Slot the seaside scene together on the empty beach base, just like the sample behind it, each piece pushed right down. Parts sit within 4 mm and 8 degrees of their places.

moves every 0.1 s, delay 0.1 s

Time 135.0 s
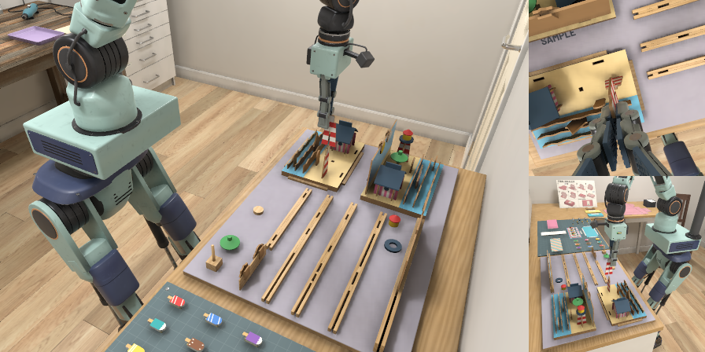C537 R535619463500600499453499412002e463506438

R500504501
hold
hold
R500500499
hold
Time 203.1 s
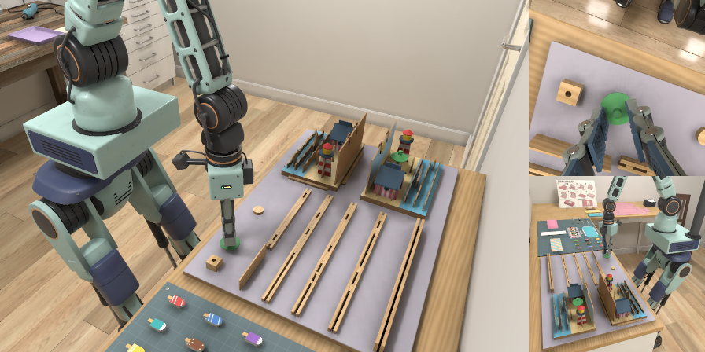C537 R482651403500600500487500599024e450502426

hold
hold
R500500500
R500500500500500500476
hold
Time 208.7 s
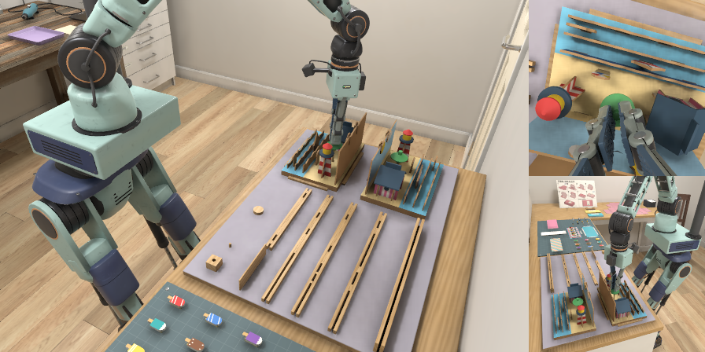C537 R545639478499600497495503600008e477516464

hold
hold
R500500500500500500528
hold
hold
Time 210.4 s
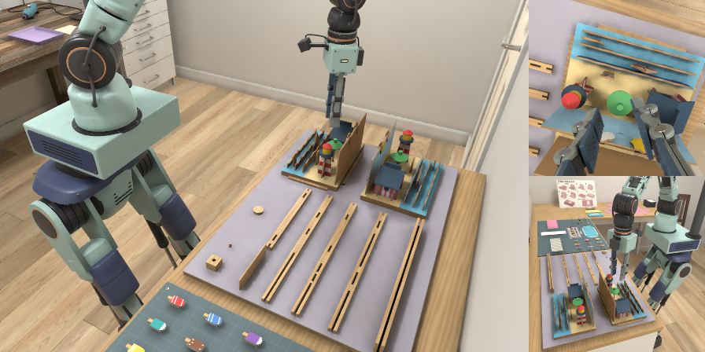C537 R541622477500600497495503600036e469508463

R467478499
R470484499
R478491499
R486496500
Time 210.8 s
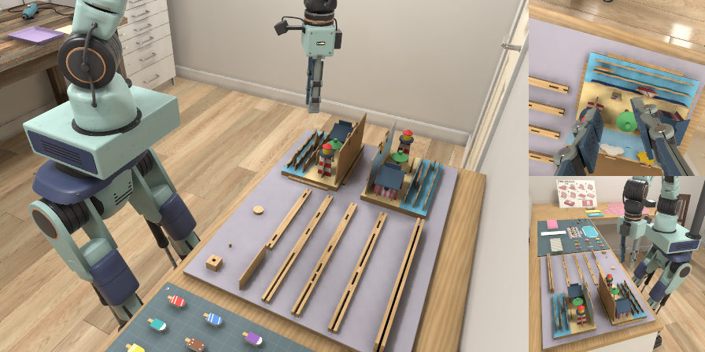C537 R528613477500600497495503600036e456499461

hold
R499499500
hold
hold
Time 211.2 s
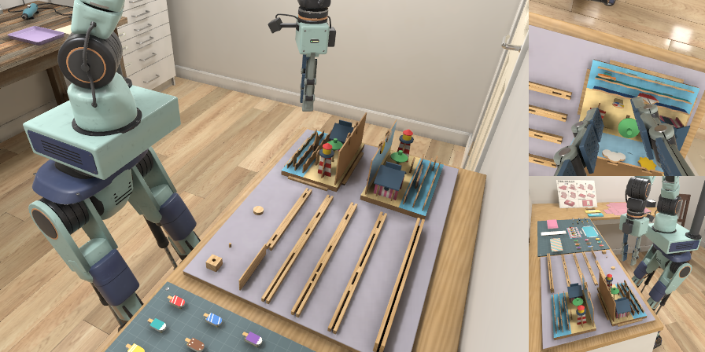C537 R525613477499600497495503600036e452498461

hold
R500500500
hold
hold
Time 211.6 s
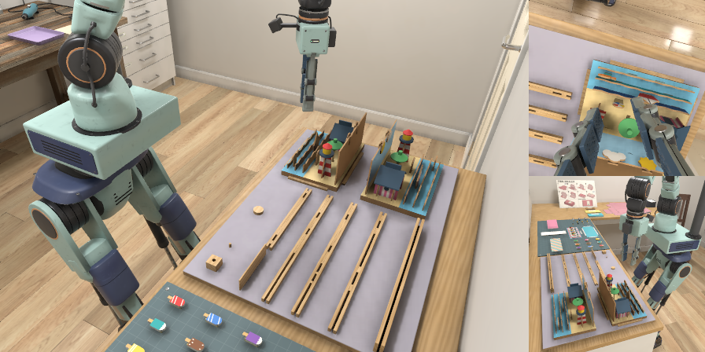C537 R525613477499600497495503600036e453498461

hold
hold
hold
hold
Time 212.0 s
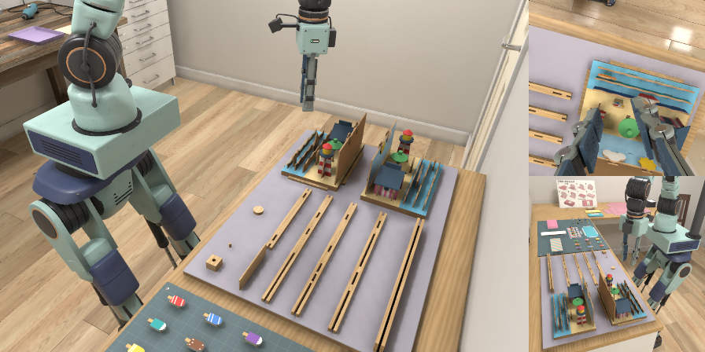C537 R525613477499600497495503600036e453498461

done
